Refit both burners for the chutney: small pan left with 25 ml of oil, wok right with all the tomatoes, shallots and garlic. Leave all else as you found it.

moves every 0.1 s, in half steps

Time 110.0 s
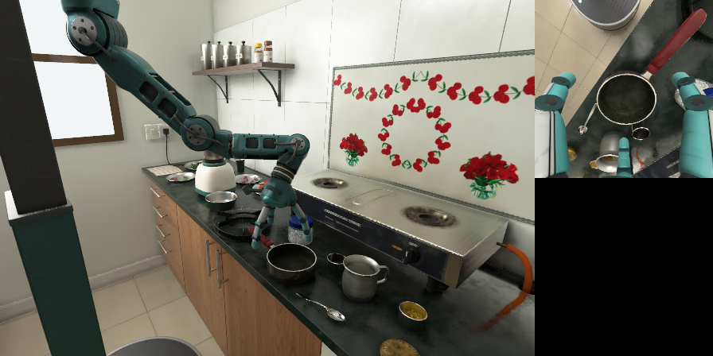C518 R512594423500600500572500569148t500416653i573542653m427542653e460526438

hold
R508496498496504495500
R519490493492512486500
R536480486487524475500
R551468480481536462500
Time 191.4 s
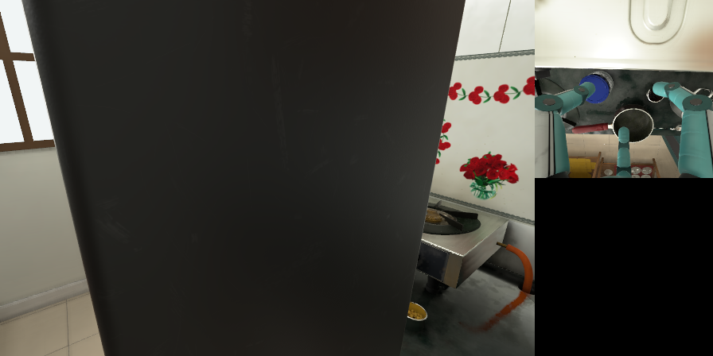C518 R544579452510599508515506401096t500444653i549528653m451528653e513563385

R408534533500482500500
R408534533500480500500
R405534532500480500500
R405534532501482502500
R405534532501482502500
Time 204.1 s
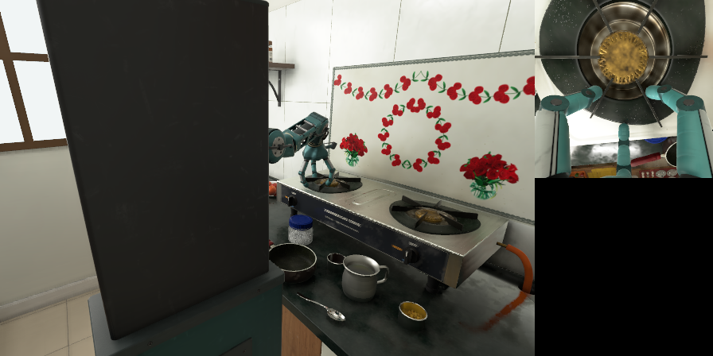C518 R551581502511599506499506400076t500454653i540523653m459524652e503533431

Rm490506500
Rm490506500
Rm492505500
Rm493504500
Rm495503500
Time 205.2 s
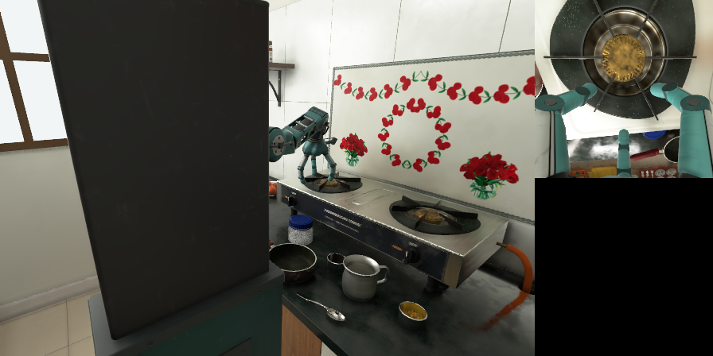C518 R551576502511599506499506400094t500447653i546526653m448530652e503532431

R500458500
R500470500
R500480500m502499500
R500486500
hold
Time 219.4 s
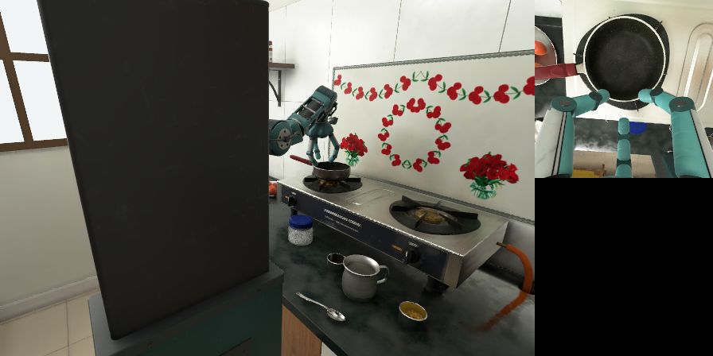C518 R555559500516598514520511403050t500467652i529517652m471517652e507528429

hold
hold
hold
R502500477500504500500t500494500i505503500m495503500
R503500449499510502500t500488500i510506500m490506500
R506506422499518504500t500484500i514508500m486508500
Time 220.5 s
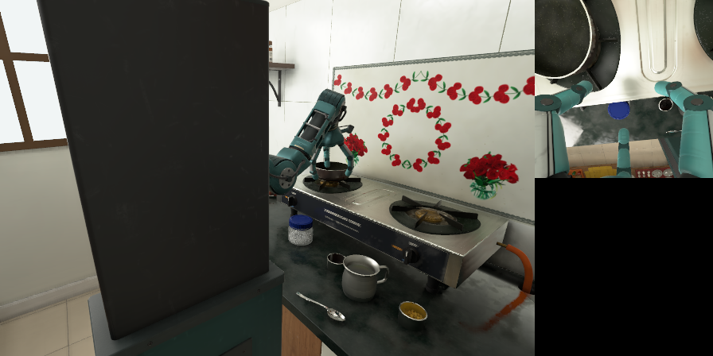C518 R557563469513599509495510401103t500440652i552530653m448530653e510551414

R508534400496522507500
R507538403498524507500
R507540405498524507500
R507542405496524507500
R508542407496522507500
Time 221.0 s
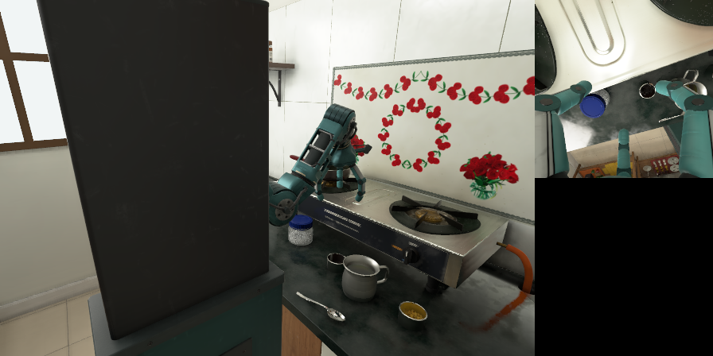C518 R559573442508599505473507404104t500439652i552530653m448530653e509564400

R508542407497522505500
R508542407497524505500
R507542405498524507500
R507542405498522507500
R508542409497522505500
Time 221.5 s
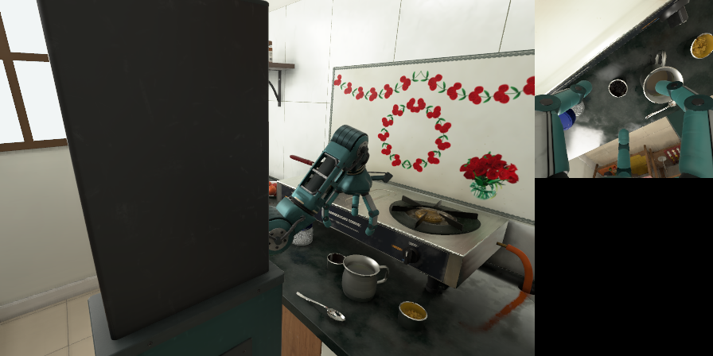C518 R561584417504600503453504412104t500439652i552530653m448530653e505573385

R509538417497520505500
R505532428497518505500
R504524445497514503500
R504518460499510502500
R503512474499506502500
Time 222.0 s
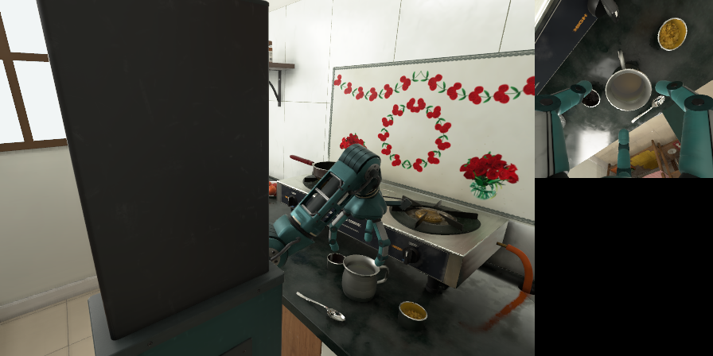C518 R563592399500600501440501420104t500439652i552530653m448530653e502578376

R502508485
R500502494500502500500
R499500498
hold
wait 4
R500502500
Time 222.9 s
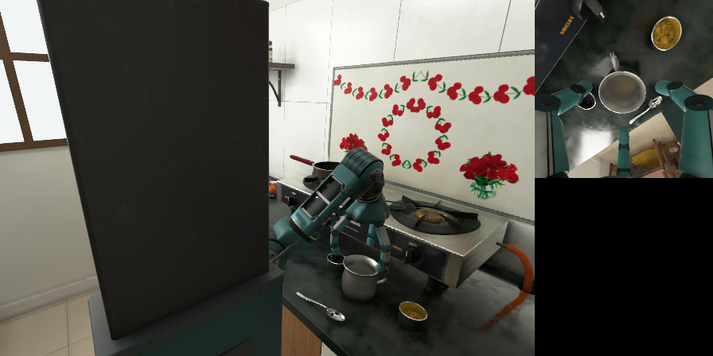C518 R563593397500600501439500421104t500439652i552530653m448530653e502578375

hold
hold
hold
R501518502
R503540503
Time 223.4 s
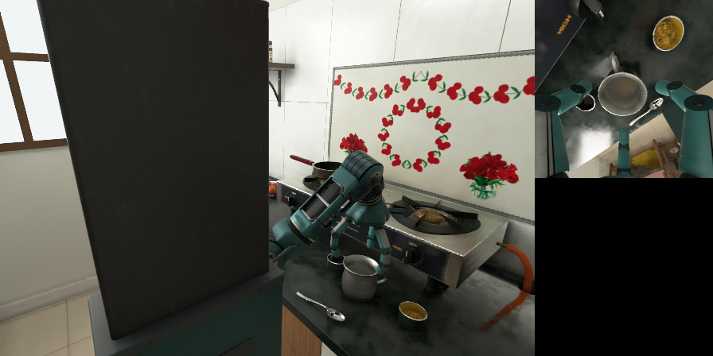C518 R563596398500600501439500421104t500439652i552530653m448530653e501579375

R505552503
R504550501
R502544501
R500534500
R500522500
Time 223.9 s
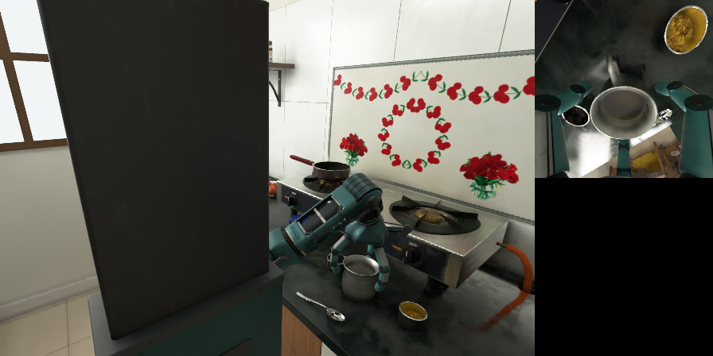C518 R564608398500600501439500421105t500439652i552530653m448530653e497582375

R500512500
R500506500
hold
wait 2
Rt500507500i496498500m504498500
hold
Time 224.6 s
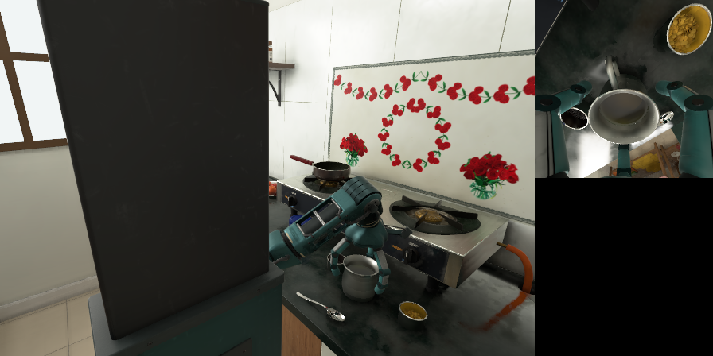C518 R564609398500600501439500421103t500440652i552530653m448530653e496583374

Ri496498500m504498500
Rt500501500i496498500m504498500
Ri496498500m504498500
Rt500501500i496498500m504498500
Rt500504500i496498500m504498500
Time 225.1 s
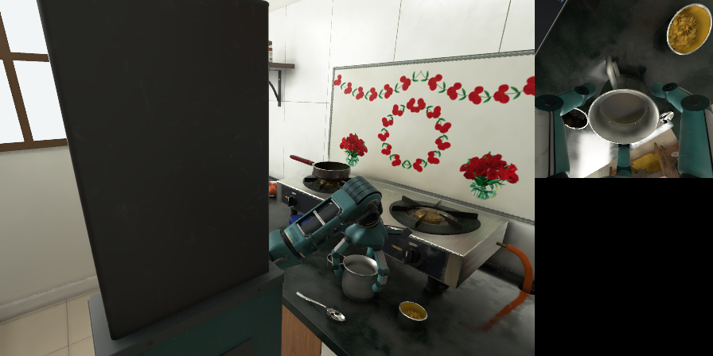C518 R564609398500600501439500421090t500446652i545526653m454526653e496583374

Ri496498500m504498500
Rt500505500i496498500m504498500
Rt500505500i496498500m504498500
Rt500505500i496497500m504497500
Rt500505500i496497500m500500499
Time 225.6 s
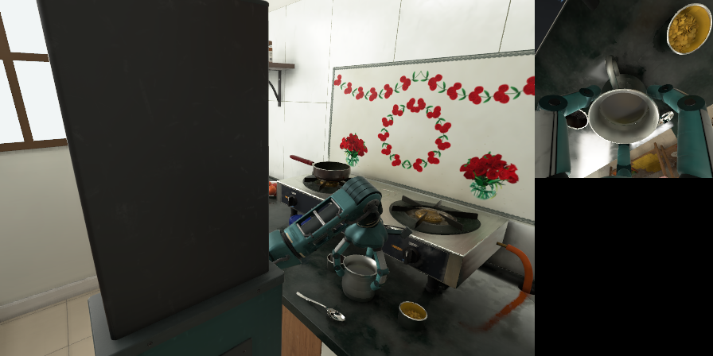C518 R564609398500600501439500421077t500454652i540523653m458524653e496583374

Rt500505500i496497500m499500500
Rt500505500i499500500
Rt500504499i494497499m507496499
Rt500513497i482490495m519489496
R498502499t500522494i471483490m530483491
Rt500525492i468482487m532482489
Ri469482488
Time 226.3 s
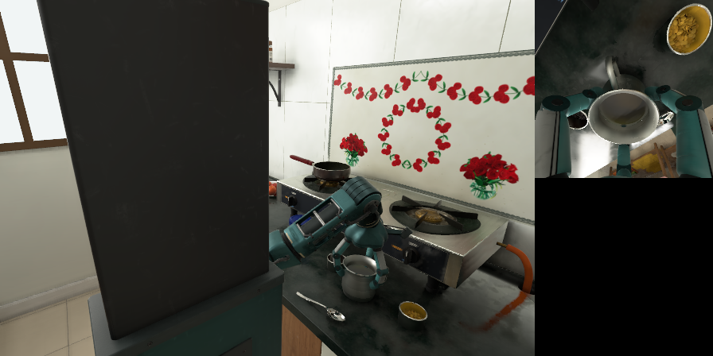C518 R564609398500600501439501421071t500458652i537521652m459523652e496583374

Rt500524493
hold
hold
R498482501
R498460499
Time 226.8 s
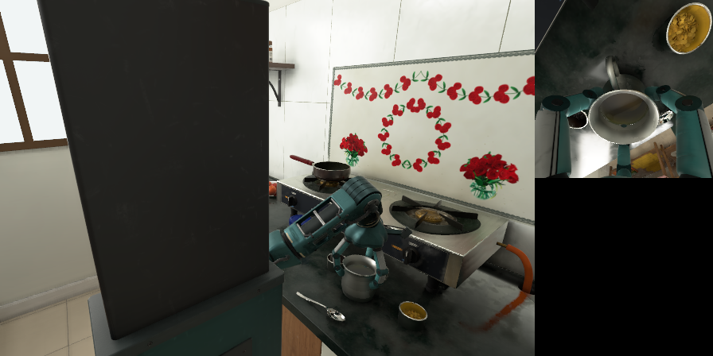C518 R564608398499600500439500421071t500458652i537521652m459523652e496583374

R496432499499498498500
R487416499499496498500
R475410513500492500500
R465414532500490500500
R474426563500488500500
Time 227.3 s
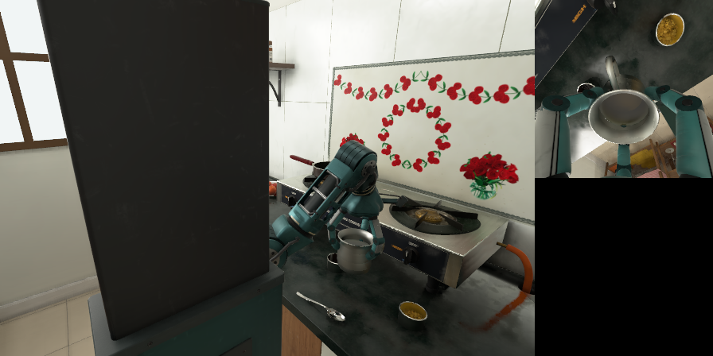C518 R559588401501600500443501418071t500458652i537521652m459523652e503577377

R485440589502488499500
R494450601501486502500
R499456602499486502500t500525492i468482487m533481488
R499456602498488501500
R499456602500490500500
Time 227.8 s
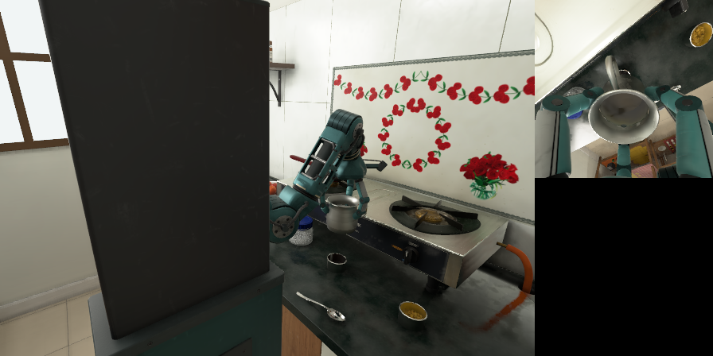C518 R557575426500600499453499412071t500458652i537521652m459523652e509567393

R499456604502488499500
R499458602502488499500
R499458602502488499500
R499456602502488499500
R499456602501488498500
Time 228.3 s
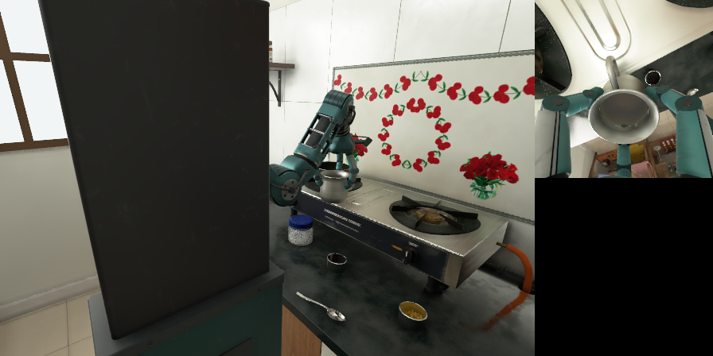C518 R557564454499600500463499407071t500458652i537521652m459523652e512552410

R499456602501488498500
R501456601502488499500
R502458599502490499500
R501462589501490498500
R500466577501490498500
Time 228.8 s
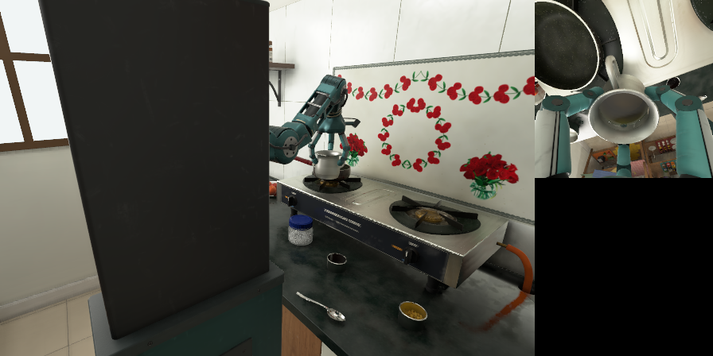C518 R557554481499600499473499404071t500458652i537521652m459523652e511529425

R500470560
R501476543502496499500
R501484527502496499500
R502490516
R502494508
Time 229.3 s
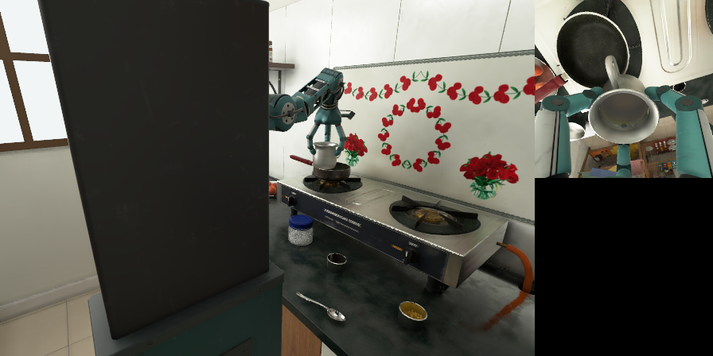C518 R557549492499600499477499403071t500458652i537521652m459523652e509511429

hold
hold
R499498498502500499500
hold
hold
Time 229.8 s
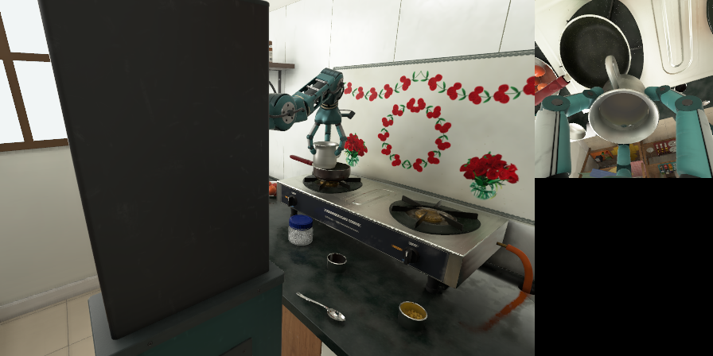C518 R557549492500600500477500403071t500458652i537521652m459523652e510512429

hold
hold
R498496499
R497496497
R497496497
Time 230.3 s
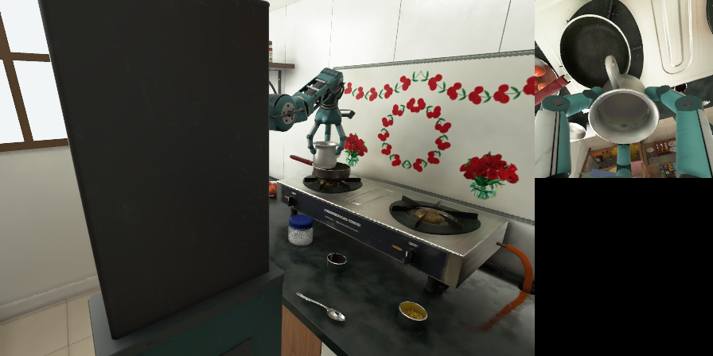C518 R557549492500600501477500403071t500458652i537521652m459523652e510512429

hold
hold
R505496509505500496500
R512494520511500493500
R520492534520500488500
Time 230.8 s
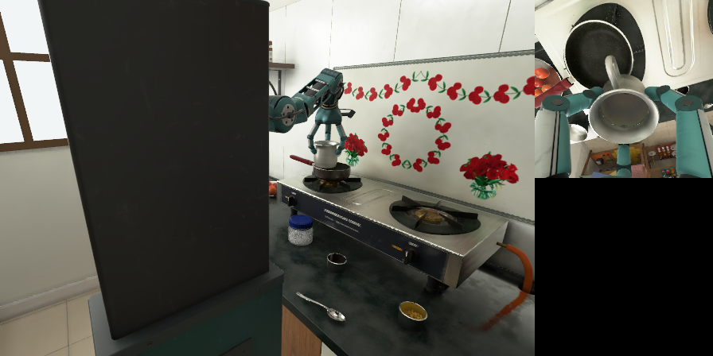C518 R558549494502600504477505403071t500458652i537521652m459523652e509513429

R527492547527500484500
R533494551528500482500
R533494553530500481500
R531496552530500481500
R530498550532500481500
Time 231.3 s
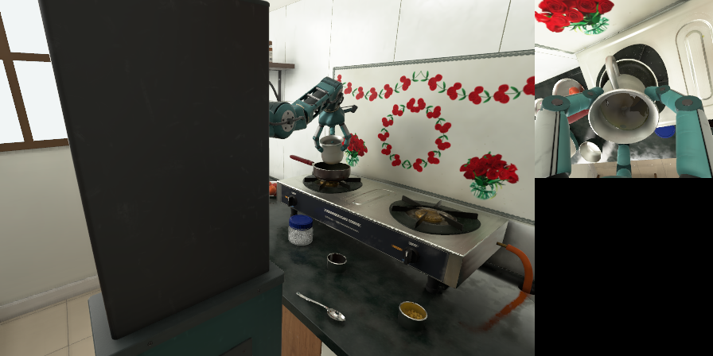C518 R567548508517594529480532407071t500458652i537521652m459523652e509517429

R526498541532500481500
R518498528530500481500
R512496520525500485500
R508496512518500489500
R504496507511500493500
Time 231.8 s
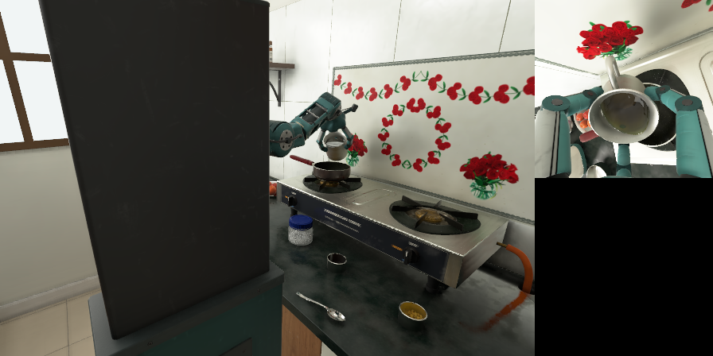C518 R572547517530581550486555418071t500458652i537521652m459523652e508529428

R503498503507500494500
R501498502505500496500
hold
hold
hold
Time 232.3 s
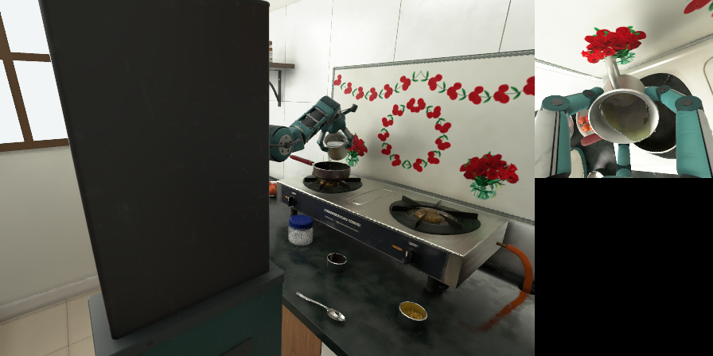C518 R572548518532579553488559420071t500458652i537521652m459523652e508531427

hold
hold
hold
R499496498
hold
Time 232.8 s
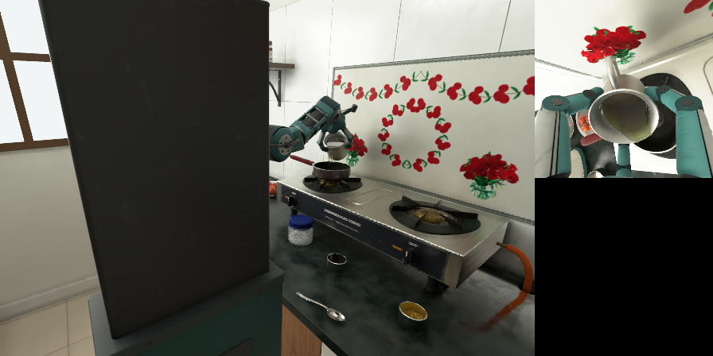C518 R572548518532579553488558420071t500458652i537521652m459523652e508531427

hold
hold
hold
R496496495495500504500
R493496489489500507500
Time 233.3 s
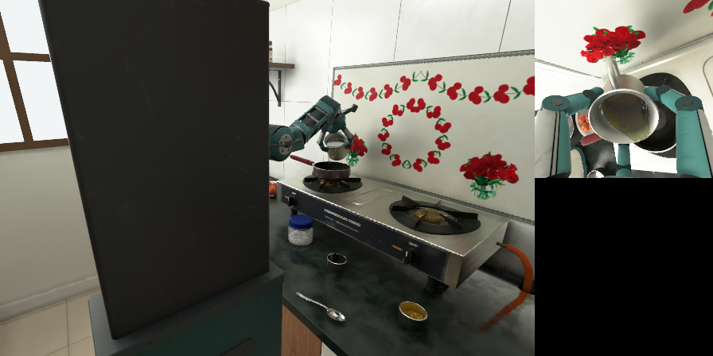C518 R572548517531580551487557419071t500458652i537521652m459523652e508530427

R489494484482500511500
R485496475475500515500
R478494465471500516500
R471496454468500519500
R467496447468500519500
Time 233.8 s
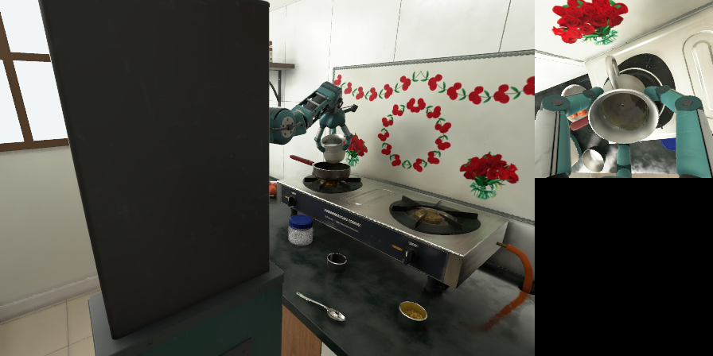C518 R567548509519593531480535408071t500458652i537521652m459523652e509519429

R463496442468500519500
R463500440466500522500
R463500442468500519500
R473500455477500515500
R482500474486500508500
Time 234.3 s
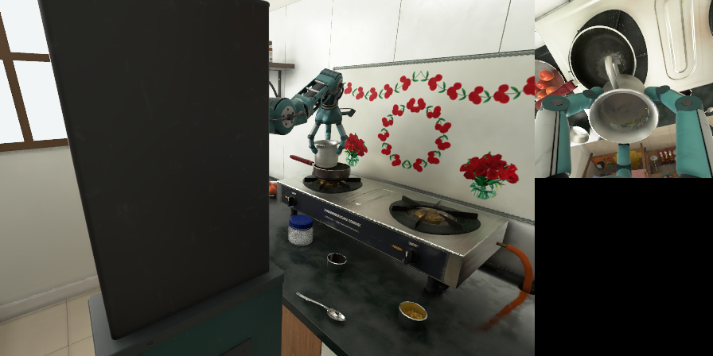C518 R558549494503600504477505403071t500458652i537521652m459523652e509514429

R490498486491500505500
R494500493
hold
hold
R499496498
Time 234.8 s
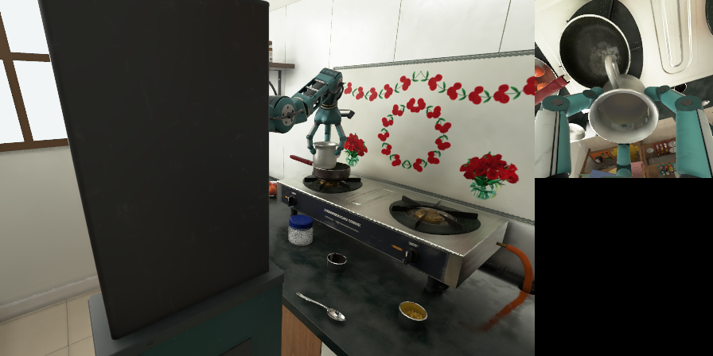C518 R557549492500600500477500403071t500458652i537521652m459523652e509513429

hold
hold
hold
hold
hold
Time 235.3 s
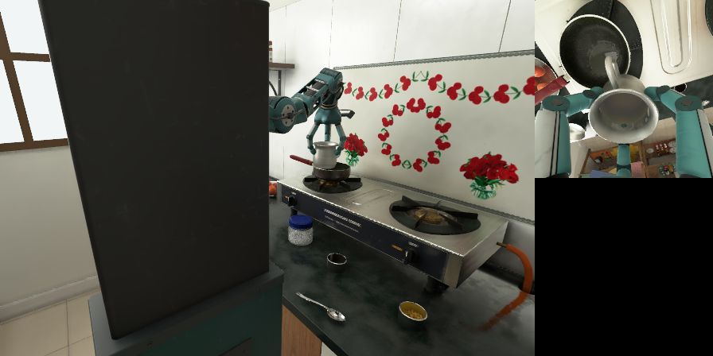C518 R557549492500600500477501403071t500458652i537521652m459523652e509513429

hold
hold
hold
hold
hold
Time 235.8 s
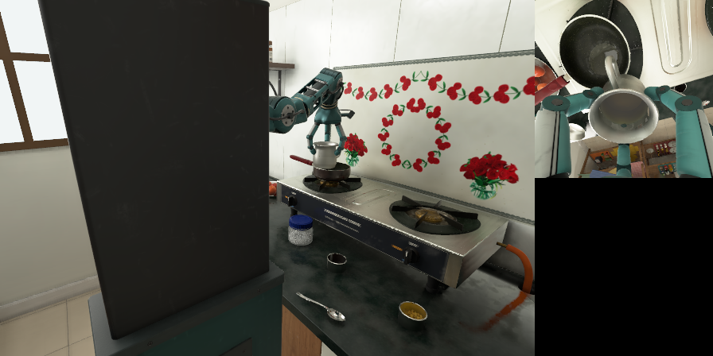C518 R557549492500600500477501403071t500458652i537521652m459523652e509513429

hold
hold
hold
hold
R504494507504500499500
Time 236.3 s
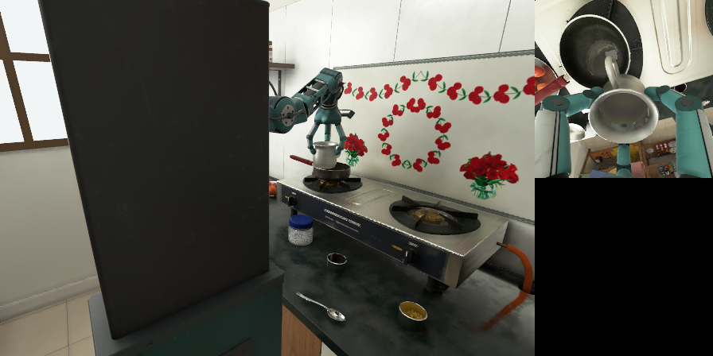C518 R557549492501600500477501403071t500458652i537521652m459523652e509513429

R512494520511500495500
R523492537522500488500
R530494550528500482500
R534494557532500479500
R534496557534500480500
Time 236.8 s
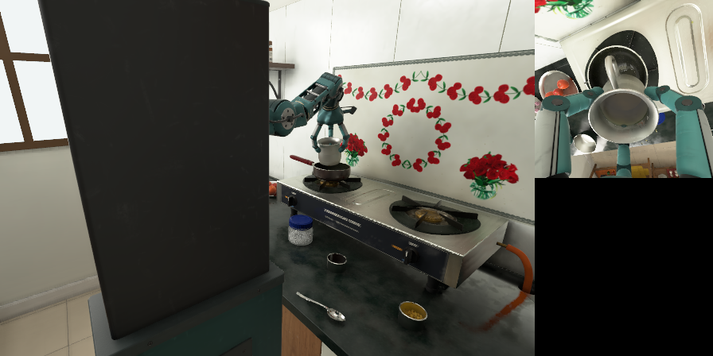C518 R563548503512597520478522405071t500458652i537521652m459523652e509516429

R533496553534500480500
R530496548534500478500
R523498539534500478500
R519498530534500480500
R513498519527500484500
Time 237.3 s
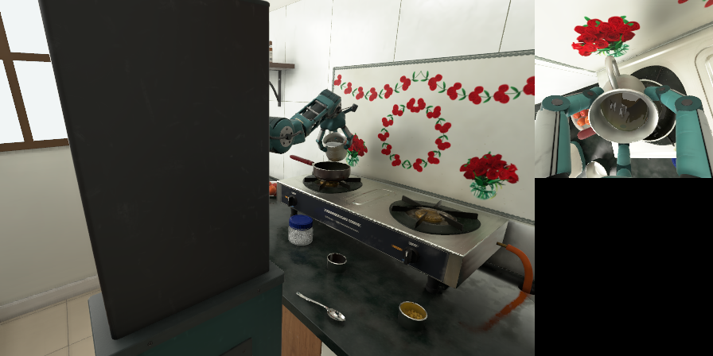C518 R571548516529583548485553416071t500458652i536521652m459523652e508528428

R508498512518500489500
R504498505512500492500
R501498502507500496500
R500498500503500497500
hold
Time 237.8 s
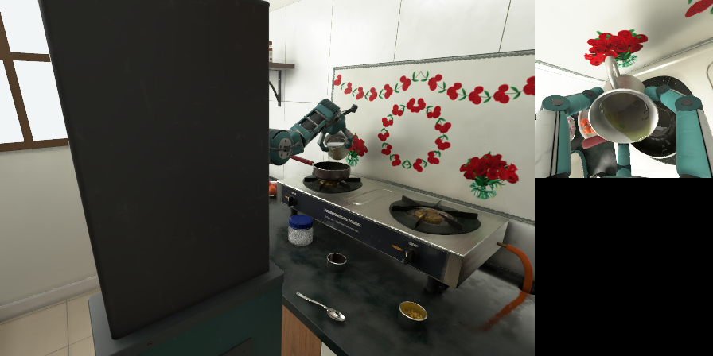C518 R573548518534576556489562422071t500458652i536521652m459523652e507533427

hold
hold
hold
hold
hold
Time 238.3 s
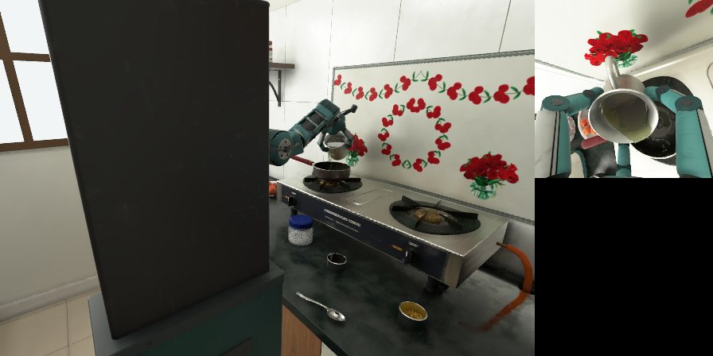C518 R573548519534576556489562422071t500458652i536521652m459523652e507534427

hold
hold
hold
hold
hold
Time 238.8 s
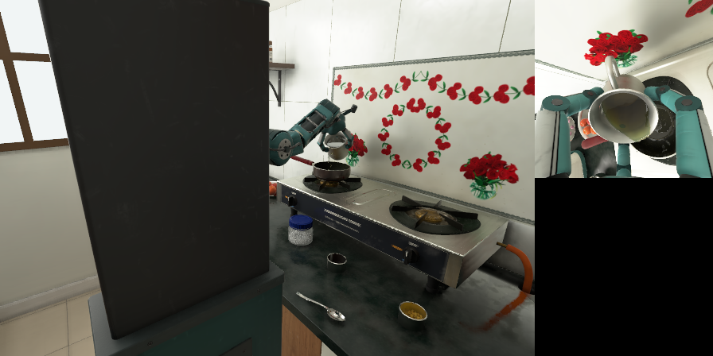C518 R573548519534576556489562422071t500458652i536521652m459523652e507534427

R496496495497500503500
R494496491489500507500
R490494486482500511500
R487494481477500515500
R484496473473500516500
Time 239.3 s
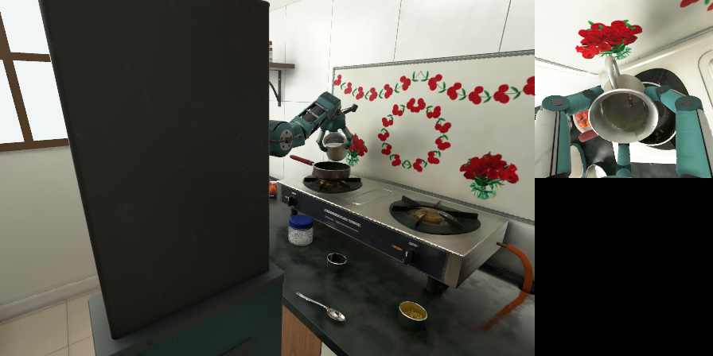C518 R571548516528584546485551415071t500458652i536521652m459523652e508527428

R481496470471500516500
R475494461472500518500
R471494454474500518500
R469496448473500516500
R469498448471500516500
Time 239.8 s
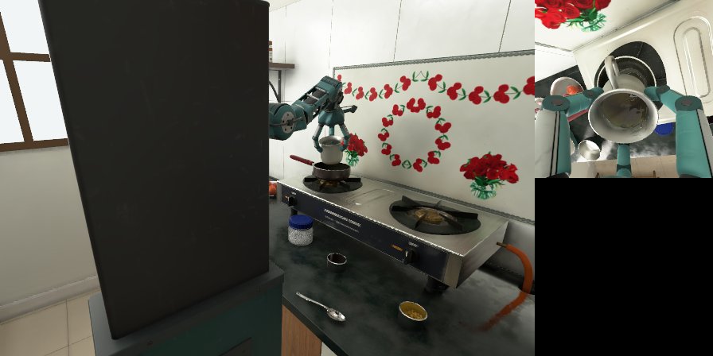C518 R564548504513597522479525406071t500458652i536521652m459523652e509517429

R469500448471500516500
R470500450473500516500
R475502461481500513500
R483500476488500509500
R490498486491500505500
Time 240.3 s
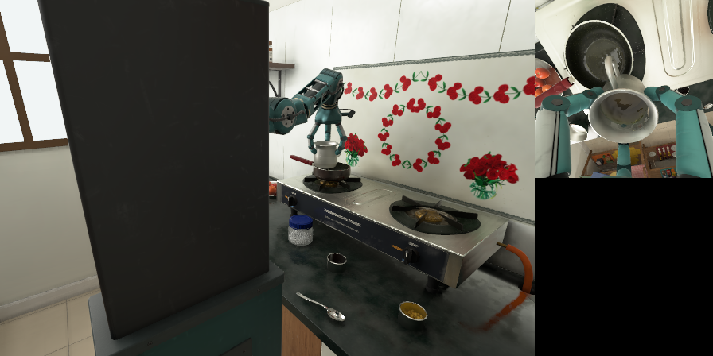C518 R557549493501600503477503403071t500458652i536521652m459523652e510514429

R496498493
R497498497
hold
hold
hold
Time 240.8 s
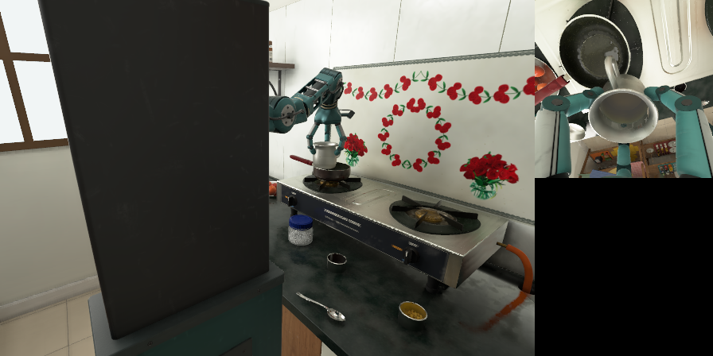C518 R557549492500600500477500403071t500458652i536521652m459523652e509513429

hold
hold
hold
hold
hold
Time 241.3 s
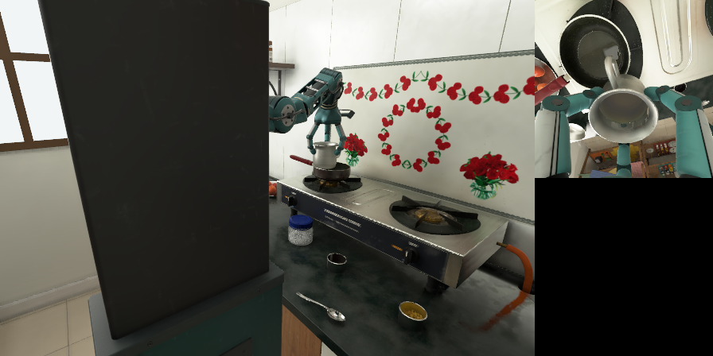C518 R557549492501600500477500403071t500458652i536521652m459523652e509513429

hold
hold
hold
hold
hold
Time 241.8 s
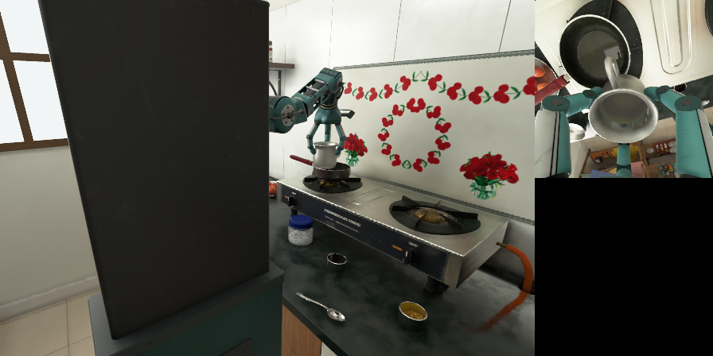C518 R557549492501600500477500403071t500458652i536521652m459523652e509513429

R504496507504500499500
R512494520511500495500
R523492537522500488500
R530494550528500482500
R534494557532500479500
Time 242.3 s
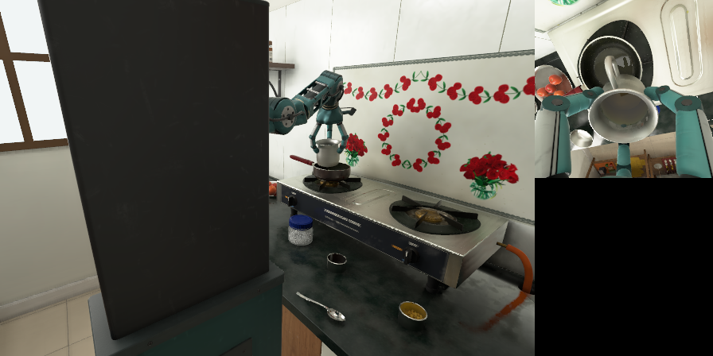C518 R561548500508599514478515404071t500458652i536521652m459523652e509515429

R535494559534500480500
R534496555534500480500
R532498547535500478500
R523498539534500478500
R519498530532500481500
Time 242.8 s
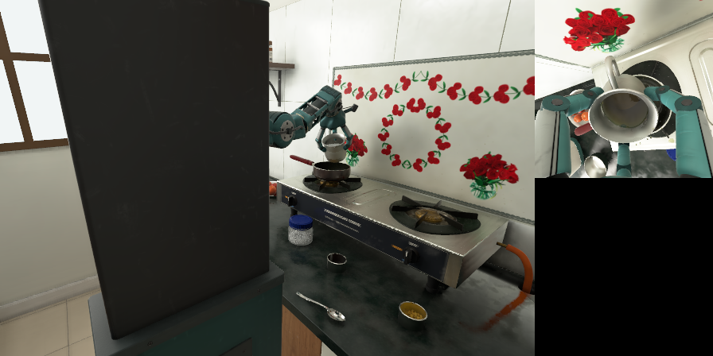C518 R570548514526587542484547413070t500458652i536521652m459523652e509524428

R512496520527500484500
R507500511520500488500
R504498505512500492500
R501498502507500496500
R500496500505500496500
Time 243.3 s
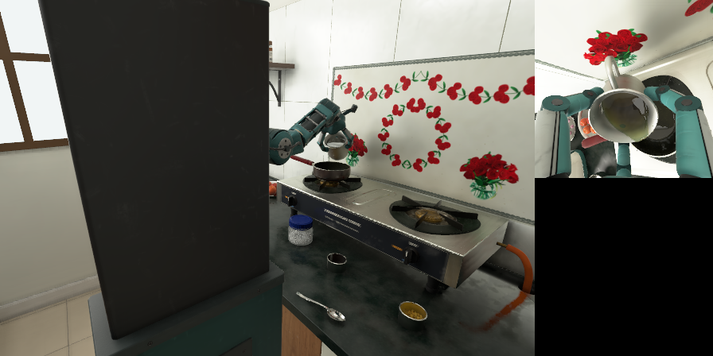C518 R573547518533576556489562422070t500458652i536521652m459523652e507533427

hold
hold
hold
hold
hold
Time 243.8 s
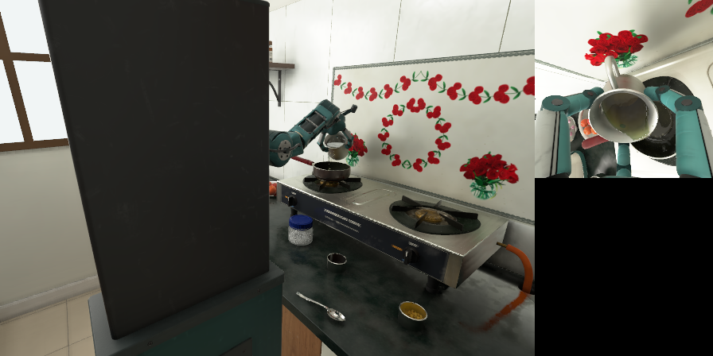C518 R573548518534575556489563423070t500458652i536521652m459523652e507534427

R497496497495500504500
R496496493489500507500
R490494486482500511500
R486496479475500515500
R482494474473500516500
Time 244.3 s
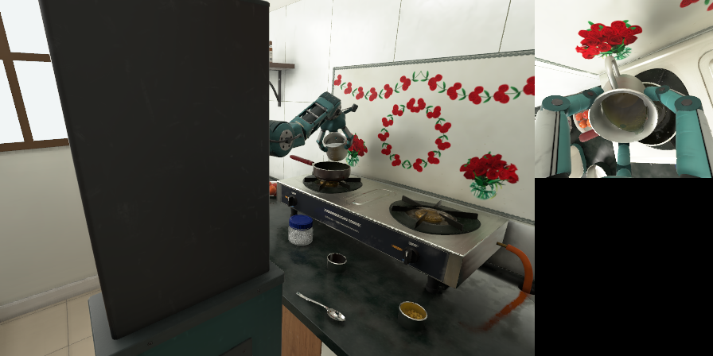C518 R571548516528584546485551415070t500458652i536521652m459523652e508526428

R481496470473500516500
R477496461471500516500
R471496454472500518500
R467496449472500518500
R469498448471500516500
